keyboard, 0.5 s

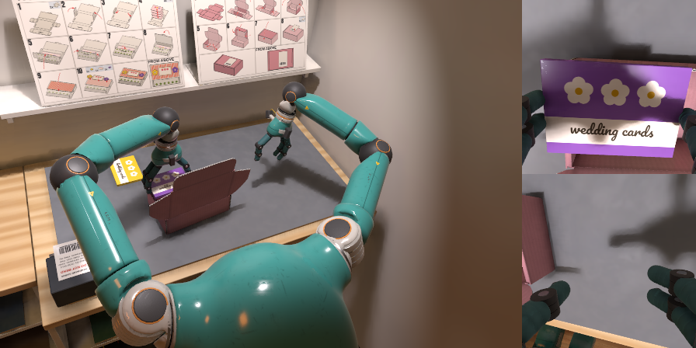R 135 867 993, -20 97 -12, 81 24 53, 70, tips 0 -44 146, 12 43 147, -12 43 146. L -177 897 865, -2 100 1, 84 1 54, 119, tips 0 73 146, 12 -64 147, -12 -64 147. Base. Camera 1024, 9 69 72, 99 -13 0

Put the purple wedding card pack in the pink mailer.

L> d55 f2 w2 x15
